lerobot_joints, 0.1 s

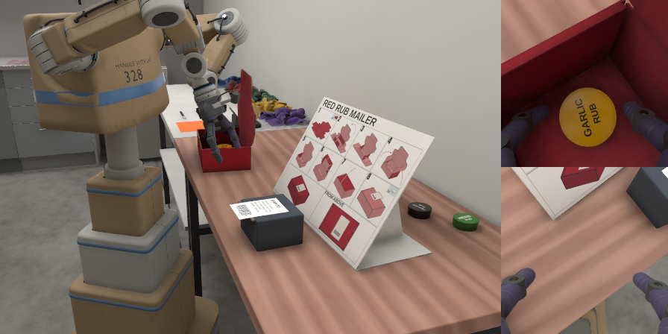R joints 115 5 -113 118 -71 -8 -63, 389 -119 136, 37 -4 -93, -12 -99 0, 105, tips 0 -61 146, 0 60 147. L joints 101 -9 -135 118 -70 2 26, 263 245 21, 5 50 -87, 100 -9 0, 79, tips 0 49 146, 0 -47 147. Torso joints 539. Base. Camera 707 -1179 502, -22 91 -35, 97 23 0
{"right_j1.pos": 115.0, "right_j2.pos": 5.4, "right_j3.pos": -113.2, "right_j4.pos": 117.6, "right_j5.pos": -70.6, "right_j6.pos": -7.7, "right_j7.pos": -63.3, "right_grip.pos": 83, "right_thumb_x.pos": 0.0, "right_thumb_y.pos": -61.0, "right_thumb_z.pos": 146.1, "right_index_x.pos": 0.0, "right_index_y.pos": 60.3, "right_index_z.pos": 146.7, "left_j1.pos": 101.3, "left_j2.pos": -9.5, "left_j3.pos": -135.3, "left_j4.pos": 118.3, "left_j5.pos": -70.4, "left_j6.pos": 2.0, "left_j7.pos": 25.6, "left_grip.pos": 62, "left_thumb_x.pos": 0.0, "left_thumb_y.pos": 48.7, "left_thumb_z.pos": 145.9, "left_index_x.pos": 0.0, "left_index_y.pos": -46.7, "left_index_z.pos": 146.9, "t1.pos": 539.0, "forward.pos": 0.0, "left.pos": 0.0, "turn_left.pos": 0.0}

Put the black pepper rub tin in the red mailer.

{"right_j1.pos": 115.0, "right_j2.pos": 5.4, "right_j3.pos": -113.2, "right_j4.pos": 117.6, "right_j5.pos": -70.6, "right_j6.pos": -7.7, "right_j7.pos": -63.3, "right_grip.pos": 83, "right_thumb_x.pos": 0.0, "right_thumb_y.pos": -61.3, "right_thumb_z.pos": 146.4, "right_index_x.pos": 0.0, "right_index_y.pos": 60.2, "right_index_z.pos": 146.9, "left_j1.pos": 101.6, "left_j2.pos": -9.3, "left_j3.pos": -135.1, "left_j4.pos": 118.6, "left_j5.pos": -70.5, "left_j6.pos": 2.1, "left_j7.pos": 25.7, "left_grip.pos": 62, "left_thumb_x.pos": 0.0, "left_thumb_y.pos": 47.9, "left_thumb_z.pos": 146.0, "left_index_x.pos": 0.0, "left_index_y.pos": -47.7, "left_index_z.pos": 146.8, "t1.pos": 539.0, "forward.pos": 0.1, "left.pos": 0.0, "turn_left.pos": 0.0}
